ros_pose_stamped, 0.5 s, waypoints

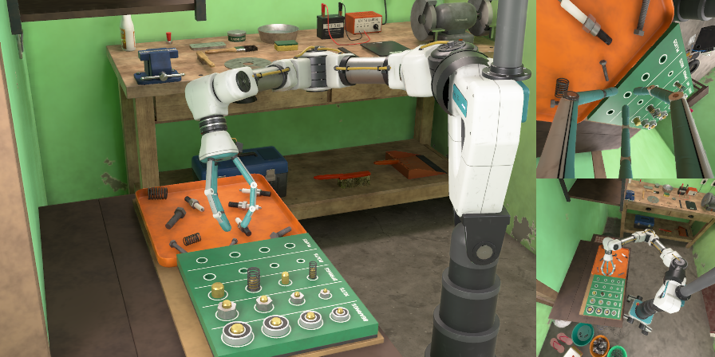R 517 -38 91, -20 48 -85, -48 71 52, 35, tips 0 -24 199, 20 12 200, -21 12 200. Base. Camera 401 1334 825, 3 -91 -41, -100 -3 -1
pose: {position: {x: 0.5166, y: -0.0376, z: 0.0911}, orientation: {x: 0.271, y: -0.923, z: -0.271, w: 0.031}}
gripper: {position: 0.0348}
thumb: {thumb_x: 0.0000, thumb_y: -0.0238, thumb_z: 0.1995}
index: {index_x: 0.0203, index_y: 0.0119, index_z: 0.1995}
middle: {middle_x: -0.0208, middle_y: 0.0121, middle_z: 0.1998}
base: {forward: 0.0000, left: 0.0000, turn_left: 0.000}

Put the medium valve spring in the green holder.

pose: {position: {x: 0.5862, y: -0.0904, z: 0.0677}, orientation: {x: 0.502, y: -0.862, z: -0.066, w: -0.036}}
gripper: {position: 0.0349}
index: {index_x: 0.0200, index_y: 0.0117, index_z: 0.1995}
middle: {middle_x: -0.0208, middle_y: 0.0122, middle_z: 0.1997}
base: {forward: 0.0001, left: -0.0001, turn_left: 0.000}
